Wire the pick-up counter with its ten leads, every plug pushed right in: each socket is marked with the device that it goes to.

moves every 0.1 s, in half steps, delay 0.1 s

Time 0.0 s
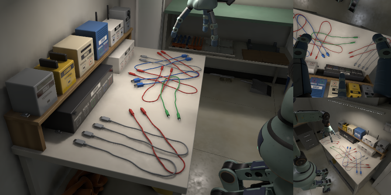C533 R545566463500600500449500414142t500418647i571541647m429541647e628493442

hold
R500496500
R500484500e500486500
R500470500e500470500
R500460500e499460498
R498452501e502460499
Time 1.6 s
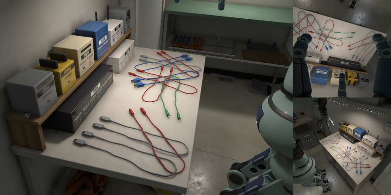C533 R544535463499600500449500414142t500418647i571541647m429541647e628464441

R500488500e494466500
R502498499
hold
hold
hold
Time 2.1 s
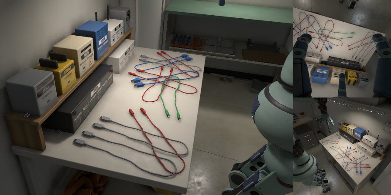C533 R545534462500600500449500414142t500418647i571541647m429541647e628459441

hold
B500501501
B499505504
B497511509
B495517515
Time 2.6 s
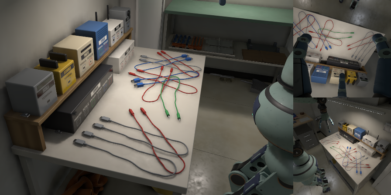C533 R544534460500600500450499413142t500418647i571541647m429541647e627459439

B494523520
B493527523
B491530526
B490532528
B490534530
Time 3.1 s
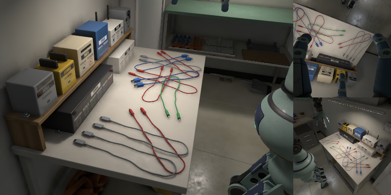C533 R539534437500600500458500409142t500418647i571541647m429541647e624459423

B490535530
B490534530
B491533529
B492529526
B492526523
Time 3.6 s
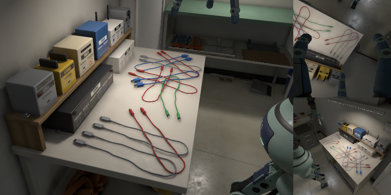C533 R535534408500600500468500405142t500418647i571541647m429541647e621459405

B494521519
B496516514
B497510509
B499504504
hold
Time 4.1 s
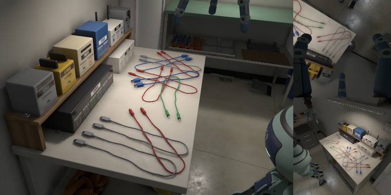C533 R535534396500600500473500404142t500418647i571541647m429541647e621459397

hold
hold
hold
R497508516500502500500
R492520541498504501500
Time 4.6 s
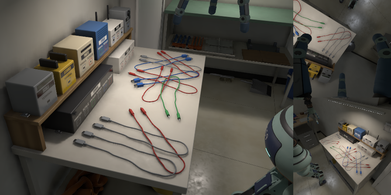C533 R535534398500600500472500404142t500418647i571541647m429541647e621459397

R484538574497506503500
R479552601497510503500
R478560614496512506500
R475562620498512507500
R477564623498514507500
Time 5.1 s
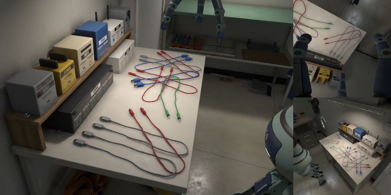C533 R529548424496600496464494407142t500418647i571541647m429541647e610460399

R476564626498514507500
R476564626500514506500
R475564624500514506500
R474564622501514508500
R475564624503514508500
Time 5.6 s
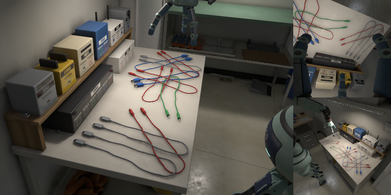C533 R523565458489599494453490413142t500418647i571541647m429541647e593467414

R476562621503514508500
R474564622503516509500
R474564622505516509500
R475564624505516509500
R475566624505516509500
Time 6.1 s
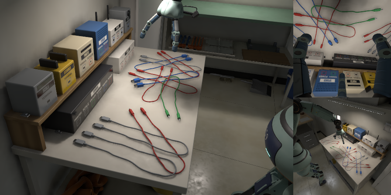C533 R517582491482598498442488420142t500418647i571541647m429541647e580481435

R472564623507518508500
R474562616506518506500
R476556604506514506500
R482542579506510506500
R488526549504508505500
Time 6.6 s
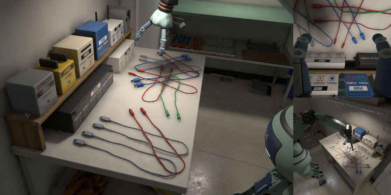C533 R511598520477597505432487428142t500418647i571541647m429541647e573501454

R495512521
R498504507
R498500501502500499500
hold
hold
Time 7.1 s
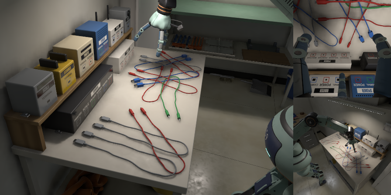C533 R510599523477597506431488429142t500418647i571541647m429541647e572504455

R496498482
R489498459
R480500427499502498500
R474500399
R470498381501502497500
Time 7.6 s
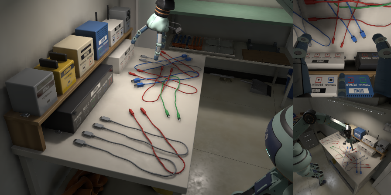C533 R506599508477597506430488430142t500418647i571541647m429541647e571497447

R467498376
R467498376499500498500
R469500375
R467500376
R467500374
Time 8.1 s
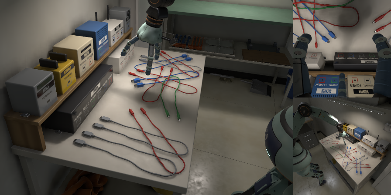C533 R497599474479597507429490430142t500418647i571541647m429541647e568487429

R466498372
R469500373499498503500
R469500379
R471500391499498503500
R479498418
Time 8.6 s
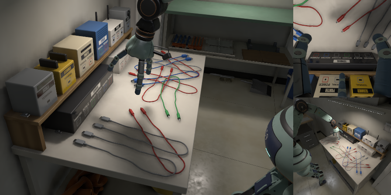C533 R488599440477597507430489429142t500418647i571541647m429541647e565483414

R489500453
R494500479498498501500
hold
R500500500
hold
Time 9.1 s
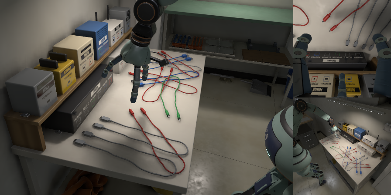C533 R486599434476597506431488429142t500418647i571541647m429541647e565483411

hold
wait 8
R494508502497510499500t500505500i495497500m505497500
R489516504492524496500t500512500i490494500m510494500
R482530509489542493500i490494500m510494500
R477542513486558490500t500509499i491495499m509495499
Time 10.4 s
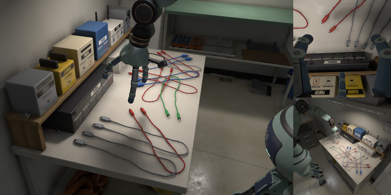C533 R485601435479598505422487439131t500426647i563536647m437536647e561486413

R473548514484566487500t500506500i491495500m509495500
R471550515486570486500t500506500i490495500m510495500
R471552515490572484500t500506500i490494500m510494500
R471552513493568486500t500507500i490494500m510494500
R476556511494556489500t500507500i490494500m510494500
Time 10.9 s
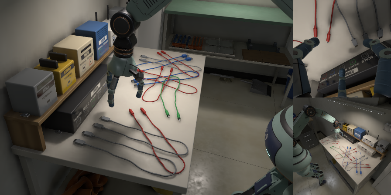C533 R478615438495600502400495499102t500437647i549529647m451528647e547504417

R484560508497540492500t500508500i490494499m510494499
R493548505499522496500t500508500i490494495m510494495
R498532501t500509500i490494491m510494491
R500514500t500509500i488493487m512493487
Rt500511496i490494490m510494490
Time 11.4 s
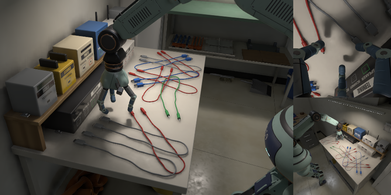C533 R475627440500600500403500525068t500450647i533519640m467519640e542515419

Rt500512492i490494495m510495495
R500500500t500512489i491495499m509495499
Rt500512490i495497500m505497500
Rt500510493i495497499m505497499
Rt500508496i496498499m504498499
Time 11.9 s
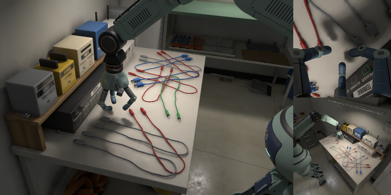C533 R475627440500600500403500524036t500469635i520512633m480512633e542514419

Rt500506499
Rt500505500i498499500m502499500
Rt500504500
Rt500504499i497499499m502498499
Rt500508496i490494494m510494494
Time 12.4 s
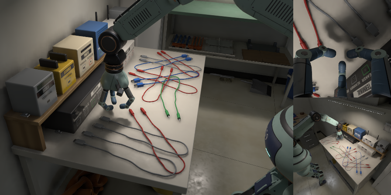C533 R475627440500600500403500524025t500478632i517510633m483510633e542514419

Rt500502499i496498498m504498498
Rt500506497i492495495m508495495
Rt500498502i506503503m494503503
hold
R501502497t500497503i504502504m496502504
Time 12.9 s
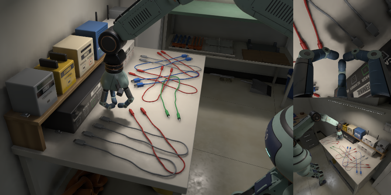C533 R475627440500600500403500524013t500483631i511507630m488506630e542514419

R499508485t500502500i497499500m503499500
R497516474500502500500t500501500i499500500m501500500
R494524460t500507497i494497496m506497496
R494530455500502500500t500501501i502501501m498501501
R497532469
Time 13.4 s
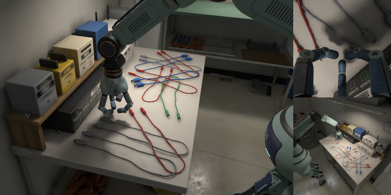C533 R474631433500600500403500525011t500485631i511507630m489507630e540517415

R499528485
R499522496
R500516500
hold
hold
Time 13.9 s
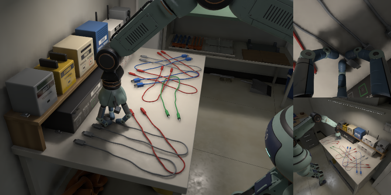C533 R473637430500600500403500526017t500484632i514508632m486508632e539520414

Rt500504501i496498501m504498501
hold
Rt500504500i496498500
R500506500t500504500i496497500m504497500
Rt500504500i496497500m504497500
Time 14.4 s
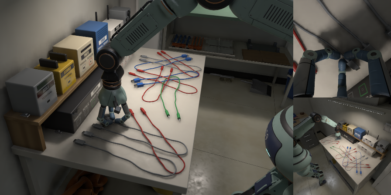C533 R473637430500600500403500526008t500488632i510506632m489506632e539520414

Rt500504500m504498500
Rt500499500i496497500m504498500
Rt500499500i500499500m505498500
Rm505498500
Rm505498500
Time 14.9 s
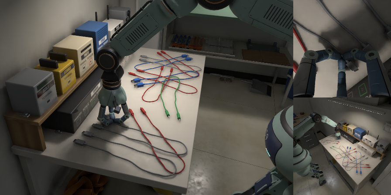C533 R473637430500600500403500526004t500488633i509505633m493503633e539520414

Ri499500499m502500499
Rt500506496i491496494m508496494
Rt500511493i485492489m513493488
Rt500513491i481490485m517491484
hold
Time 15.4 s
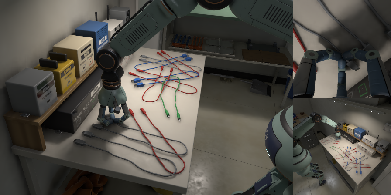C533 R473637430500600500403500526001t500491631i509504632m494502632e539520414

hold
hold
hold
hold
R502502499
R504498499
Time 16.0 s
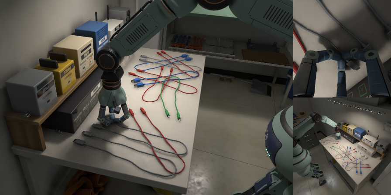C533 R473637430500600500403500526000t500491631i508504632m494502632e539520414

R506490500t500511491
R506478500m518491484
R508464499
R509460497
R506474498
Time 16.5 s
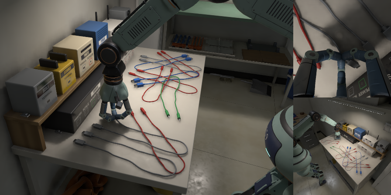C533 R475630429500600500403500526000t500491631i508503632m494502632e541513414

hold
hold
hold
hold
R504498494499496504500t500514489i479490481m521490480
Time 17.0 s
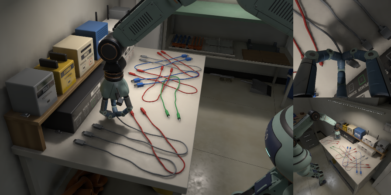C533 R475629429500600500403500526000t500491631i508503632m494502632e542513414

R507496489500488506500t500518485i475487474m525488473
R504498482502480510500t500515489i479489480m522489479
R496506478500476513500t500511492i483491486m518491485
R481512488500482511500t500510493i484492487m517492487
R465514502500490506500m517492486
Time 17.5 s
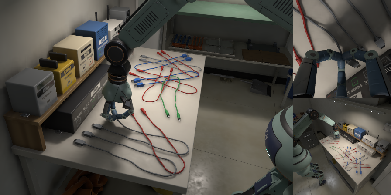C533 R474630425491600500401491510000t500491632i508503633m494502633e543510412

R464512507
R474508505t500511492
R488504502
hold
hold
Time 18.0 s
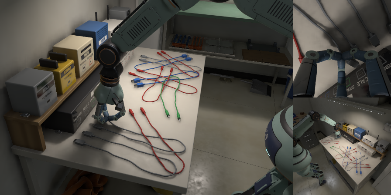C533 R469632427490600500401490508000t500492632i508504633m494502633e541515413

R495500504502502499500
R489498510506502498500
R485498516509502497500
R480498520510504498500
R483498517510506498500
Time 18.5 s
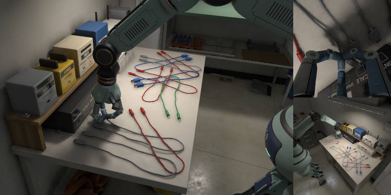C533 R465631430492600505401491510000t500492632i508504633m494502633e539518412

R488498513
R492500507504502499500
R492502507
R493504505
R495504504
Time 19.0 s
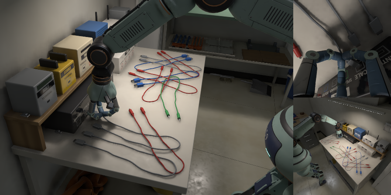C533 R463631433493599509401492512000t500492632i508504633m494502633e538521412

R495502504
R495502504
R494502502
R494502502t500512491i482491485m519491484
Rt500514489i479489481m521490480
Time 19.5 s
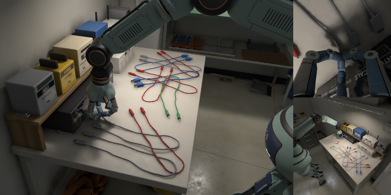C533 R462632433493599509401492512000t500491632i508503633m494501633e537523413

Rt500517486i477488477m524488476
Rt500519483i474487472m526487471
Rt500521481i472486468m528486467
Rt500523478i471485464m530485463
R496498499t500523479
hold
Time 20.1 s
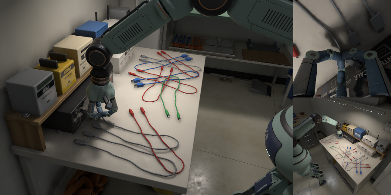C533 R462632433493599509401492512000t500492632i507503633m494501633e537523413

R493496498
R491496499
R487498500
R485498501
R484498504
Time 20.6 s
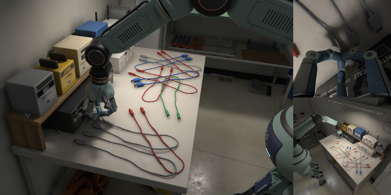C533 R461632433494599509401492512000t500492632i507503633m494501633e537524413

R481498505
R479498506
R474500505i471485464
R476502504
R476504504
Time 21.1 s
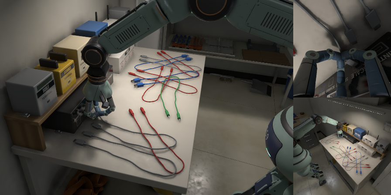C533 R459632434494599509401493512000t500491632i507501633m494499633e536527413

hold
R478500504t500524479i472488466m530488465
R480494503t500522482i474489470m528489469
R485496501t500520484i476490474m526491473
R492500501t500518487i478492479m524492478
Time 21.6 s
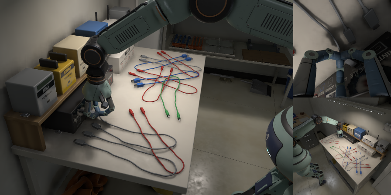C533 R459631433494599509401493512000t500490632i507500633m493498633e536526413

R499502503i479492480m523492479
R503502503i478491479m524492478
R503502503t500518486i478491477m524491476
Rt500518486i477490477
Rt500519485i476489475m525490475
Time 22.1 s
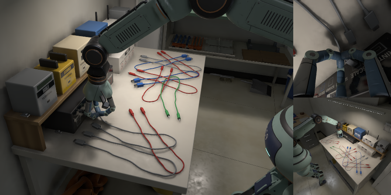C533 R460631433493599509401492512000t500491633i507501633m494500633e537524413

Rm525489474
hold
Rt500511490i484493483m517494483
Rt500499497i498502495m501503495
Rt500491500i508507499m490509499
Rt500489501i510508500m489510500
Ri510509501m489510501
Rt500496501i505504501m495504501
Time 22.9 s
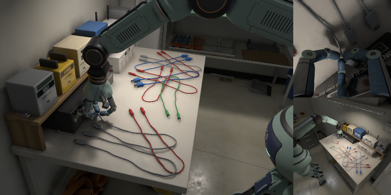C533 R460631434493599509401492512018t500482632i514508632m486508632e537524413

Ri501501501m499501501
Rt500501500i499499500m500500501
Ri499499500
hold
hold
R506492498
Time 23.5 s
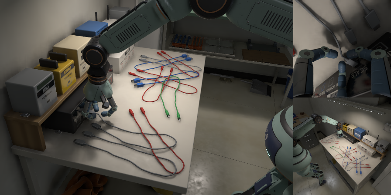C533 R460631433493599509401492512023t500481633i517510633m483510633e537524413

R513484495
R521468494
R530454493
R535444491
R536444489
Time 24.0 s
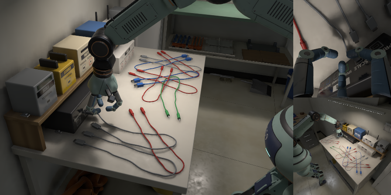C533 R466622432493599509401492512023t500481633i517510633m483510633e542512411

R529458492
R518476496
R508490499
hold
R500500500
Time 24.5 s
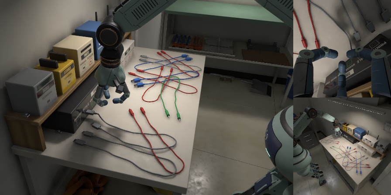C533 R471615430493599509401492512023t500481633i517510633m483510633e546505411

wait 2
B500497500
B500492500
B501487500
B501482500
B501478500
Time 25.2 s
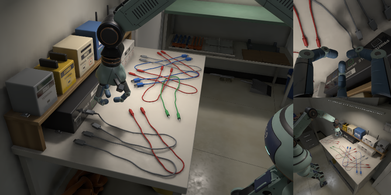C533 R472615434493599509401492512023t500481633i517510633m483510633e547505415

B501474500
B501471499
B501468499
B502465500
B502464500
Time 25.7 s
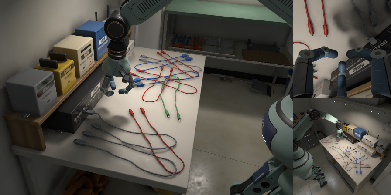C533 R475615450493599509401492512023t500481633i517510633m483510633e550505432

B502463500
B501463500
B501465500
B501467500
B501470499
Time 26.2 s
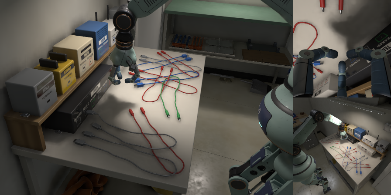C533 R480615469493599509401492512023t500481633i517510633m483510633e555505451

B501472499
B501475500
B501480500
B501485500
B501489500
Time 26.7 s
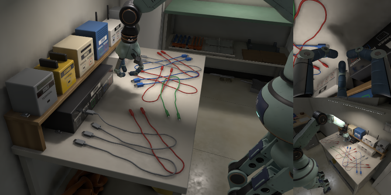C533 R483615483493599509401492512023t500481633i517510633m483510633e558505463

hold
hold
hold
hold
hold
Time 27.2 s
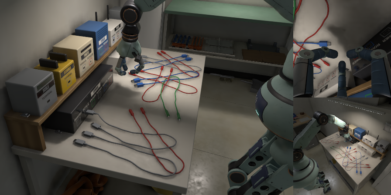C533 R483615484493599509401492512023t500481633i517510633m483510633e558505464

R501500504
R509502518499502498500
R516504539499504498500
R531506574497508497500
R544508603494510496500
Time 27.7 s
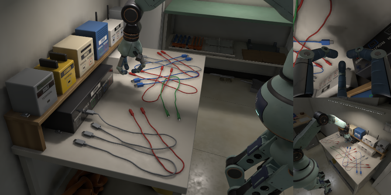C533 R486616490494599509401493514023t500481633i517510633m483510633e559505469

R550510620494512494500
R551512624494512496500
R551512622494512496500
R549512616494512496500
R543526599495510498500
